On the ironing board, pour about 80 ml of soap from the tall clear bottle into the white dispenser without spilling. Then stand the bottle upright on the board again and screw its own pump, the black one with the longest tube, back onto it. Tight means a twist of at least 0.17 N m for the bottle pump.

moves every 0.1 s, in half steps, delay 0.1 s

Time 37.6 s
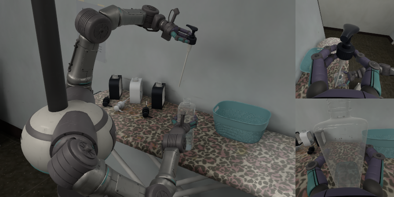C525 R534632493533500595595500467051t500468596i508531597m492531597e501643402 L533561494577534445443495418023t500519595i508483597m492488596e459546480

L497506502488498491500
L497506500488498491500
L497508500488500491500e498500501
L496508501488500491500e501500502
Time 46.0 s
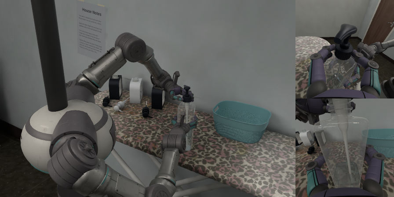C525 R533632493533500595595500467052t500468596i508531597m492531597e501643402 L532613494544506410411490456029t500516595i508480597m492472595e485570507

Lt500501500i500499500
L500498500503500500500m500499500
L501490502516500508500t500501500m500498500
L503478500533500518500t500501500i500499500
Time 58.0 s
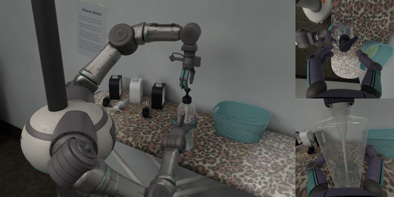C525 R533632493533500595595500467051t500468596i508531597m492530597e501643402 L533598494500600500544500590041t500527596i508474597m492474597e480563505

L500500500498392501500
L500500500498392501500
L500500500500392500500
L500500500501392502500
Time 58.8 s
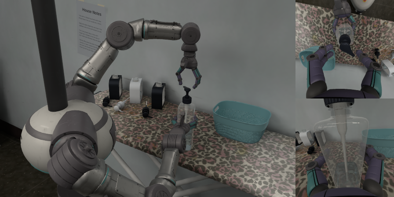C525 R533632493533500595595500467051t500468596i508531597m492530597e501643402 L533598494500600500409500542041t500527596i508474597m492474597e478558498

L500498500500392500500
L500500500501394502500
L500502500498414501500
L500508500500436500500
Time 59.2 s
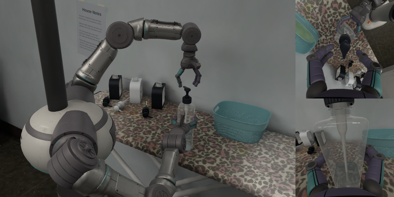C525 R533632493533500595595500467051t500468596i508531597m492530597e501643402 L533598494500600500406500467041t500527596i508474597m492474597e478557494

L498528501500460500500
L499550498500478500500
L499556498
L500552500
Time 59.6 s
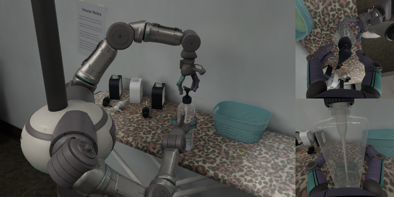C525 R533632493533500595595500467051t500468596i508531597m492530597e501643402 L533606494500600499417500444041t500527596i508474597m492474597e478556492

L500538500
L500524500
hold
hold
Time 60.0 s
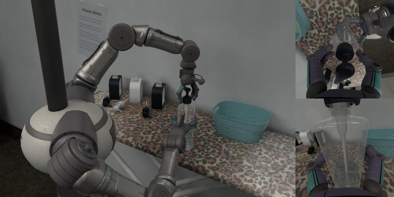C525 R533632493533500595595500467051t500468596i508531597m492530597e501643402 L533613494500600499417500444041t500527596i508474597m492474597e479557492

L500500500
hold
Lt500498500i500502500m500502500
L500494500t500495500i500505500m500505500
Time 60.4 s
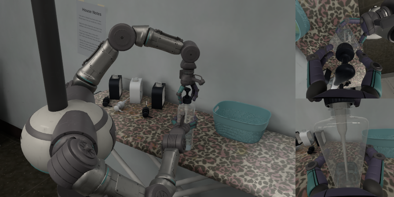C525 R533632493533500595595500467051t500468596i508531597m492530597e501643402 L533613494500600499417500444041t500527596i508474597m492474597e479558493

L500492500501500502500
L500494500t500495500i500505500m500505500
Lt500495500i500505500m500505500
Lt500495500i500505500m500505500
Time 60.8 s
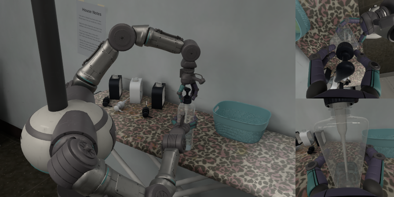C525 R533632493533500595595500467051t500468596i508531597m492530597e501643402 L533612494499600500417499444032t500522596i508479597m492479597e479558492

Lt500499500i500505500m500505500
Li500505500m500505500
L500500500500504500500t500492498i500505499m500504499
L500500500500522500500t500481493i500512496m500512496
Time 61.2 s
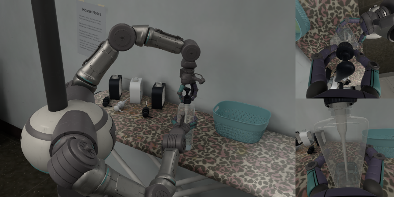C525 R533632493533500595595500467051t500468596i508530597m492530597e501643402 L533612494499600500417500444028t500521596i508482597m492482597e479557492

L499500498498546501500t500472486i500519492m500519492
L500500500498572501500t500472485i500520491m500520491
L500500500499592498500t500473486i500521491m500521491
L500502500499600498500e499510533
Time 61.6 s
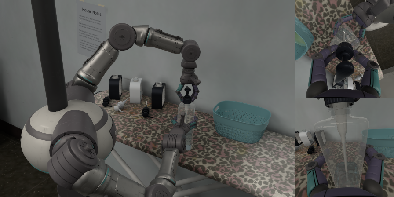C525 R533632493533500595595500467051t500468596i508531597m492530597e501643402 L533612494499600500402499481024t500518596i508483597m492483596e479558495

L500502500500602500500
L500500500500602500500
L500502500500602500500
L500502500498602501500
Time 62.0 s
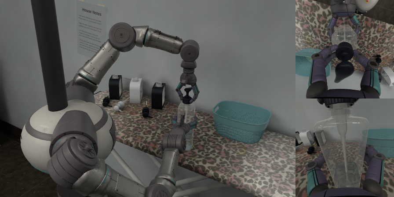C525 R533632493533500595595500467051t500468596i508531597m492530597e501643402 L533612494499600500415500553024t500518596i508483597m492483596e479560501

L500500500497602500500
L500502500499604498500
L500502500500604500500
L500500500500602500500
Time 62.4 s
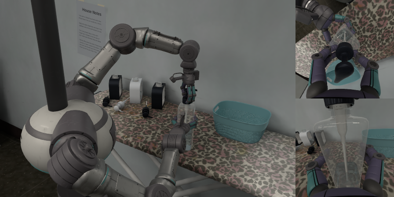C525 R533632493533500595595500467051t500468596i508531597m492530597e501643402 L533613494500600500474500597024t500518596i508483597m492483596e480563505

L500500500500602500500
L500502500499602498500e504518519
L500502500498602501500
L500500500500602500500
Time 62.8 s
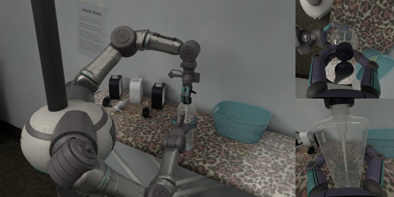C525 R533632493533500595595500467051t500468596i508531597m492530597e501643402 L533613494499600500547501588024t500518595i508483597m492483596e480566509

L499500498499600498500
L499502498499584498500
L500502500500564500500
L500500500500550500500
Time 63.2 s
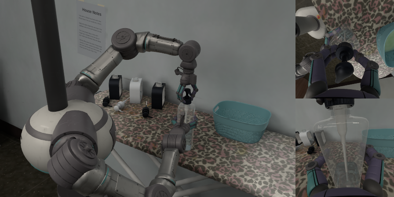C525 R533632493533500595595500467051t500468596i508530597m492530597e501643402 L533613494500600500591500541024t500518595i508483597m492483596e481568511

L500500500500542500500
L500502500500536500500
L500502500500530500500
L500500500500524500500
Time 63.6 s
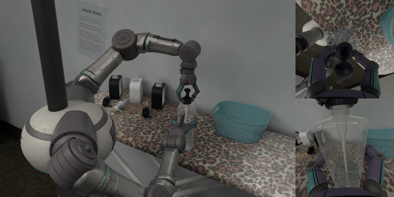C525 R533632493533500594594500467051t500468596i508530597m492530597e500643402 L533613494500600500599501514024t500518595i508483597m492483596e481569512

L500500500500520500500
L500500500500514500500
Lt500474487i500523490
hold
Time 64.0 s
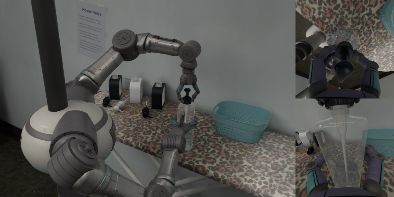C525 R533632493533500594594500467051t500468596i508530597m492530597e500644402 L533613493499600500600501503024t500518595i508482597m492484596e481570512

hold
Rt500515499i500487499m500487499 L498500501t500486495i500512496m500511497
R499502496t500501500i500500501m500500501 L498498501t500499500i500500501m500500501
Rt500499500i500501500m500501500 Lt500501500i500499500m500499500
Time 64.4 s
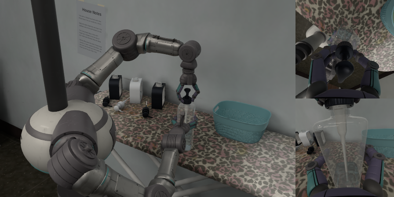C525 R533632493533500594594500467052t500468596i508531597m492531597e500644402 L533613493499600500600501503025t500519596i508482597m492483596e481570512

L500496500
Rt500501500i500500499m500500499 L500476500t500500499i500500499m500499499
R499498496t500501500i500501500m500501500 L498450501t500500499i500499500
R492498479t500496500i500504500m500504500 L495424504t500504500i500495500m500495500e498484487
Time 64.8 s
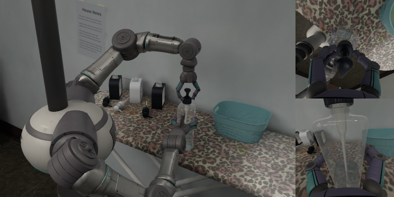C525 R533632493533500594594500467056t500465596i508533596m492533597e500644401 L533609494499600500600501502028t500521595i508481597m492481596e481569512

R484498455t500492500i500508500m500509500 L489412508t500508500i500492500m500491500
R476498433t500489500i500510500m500510500 L471416521t500511501i500489500m500488501
R471494420t500489500i500511500m500511500 L454428532t500512501i500488500m500487500
R471482417t500491500i500510500m500509500 L452444536t500510500i500490500m500489500
